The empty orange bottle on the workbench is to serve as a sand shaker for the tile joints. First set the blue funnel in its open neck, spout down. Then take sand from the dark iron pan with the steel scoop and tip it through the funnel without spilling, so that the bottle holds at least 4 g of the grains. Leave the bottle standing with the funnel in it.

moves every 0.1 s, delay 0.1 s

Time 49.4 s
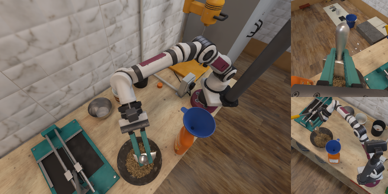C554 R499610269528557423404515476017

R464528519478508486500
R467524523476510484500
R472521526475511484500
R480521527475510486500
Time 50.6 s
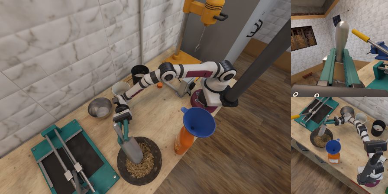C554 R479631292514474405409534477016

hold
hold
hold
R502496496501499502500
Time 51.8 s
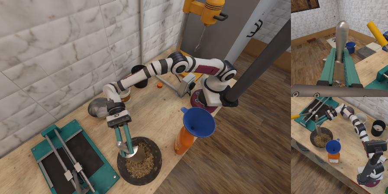C554 R487618277532526409407525474016

R501531528535505488500
R501538536535508487500
R500540540535509488500
R500541543536511490500
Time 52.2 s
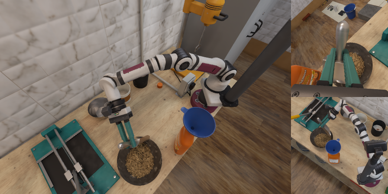C554 R487633291533566433412548505016

R500541545536512491500
R499540547536512493500
R499539549537513495500
R498538550537513498500
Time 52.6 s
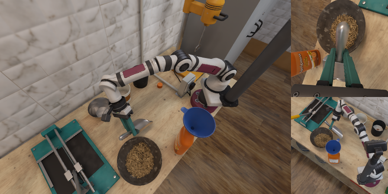C554 R487649310531590468422543545016

R498537551537512500500
R498536551537511502500
R497537549535510503500
R496539533525507502500
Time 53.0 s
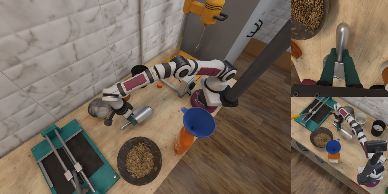C554 R485664331526596512431510572016

R496541515513503501500
R498538503505501500500
R499531499
R499522498500500500500
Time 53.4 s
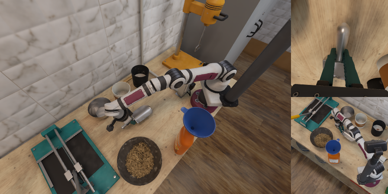C554 R483678335526594523433500575016

R499516499500500500519
R500508500
hold
hold
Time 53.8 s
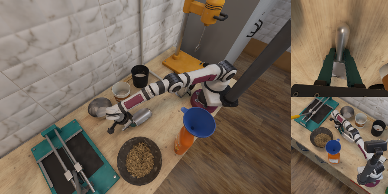C554 R483683335526594523433500575035

hold
hold
hold
hold
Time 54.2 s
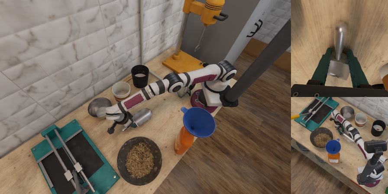C554 R483683335526594523433500575035

hold
R499496499500500500505
R498490498500500500517
R498479498
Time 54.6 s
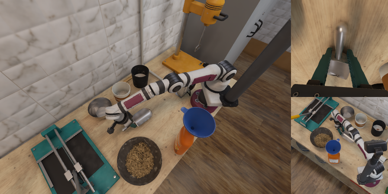C554 R483682334526594523433500575048

R498469498500500500519
R500459500
R503454502500500500511
R506457505
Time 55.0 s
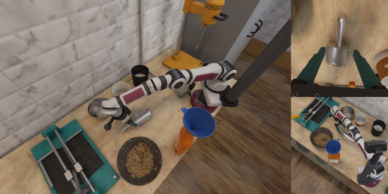C554 R482668334525594522433500575074

R507464506501500500503
R506475505
R504485503500500499500
R503494502
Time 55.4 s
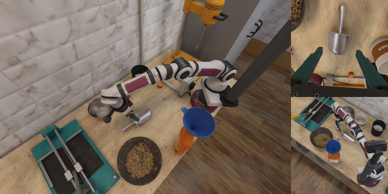C554 R484655336525594523433500574080

R501498501
hold
hold
hold
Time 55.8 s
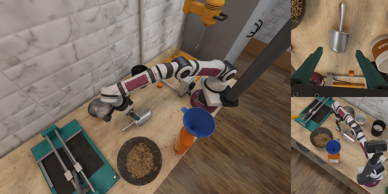C554 R485654336525594522433500574080

hold
hold
hold
hold
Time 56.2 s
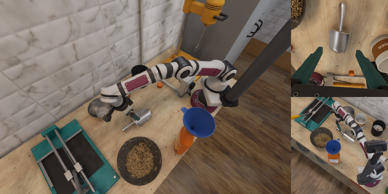C554 R485654336525594522433500574080

hold
hold
hold
hold
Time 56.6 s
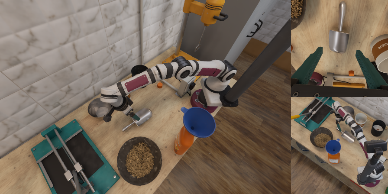C554 R485654336525594522433500574080

done
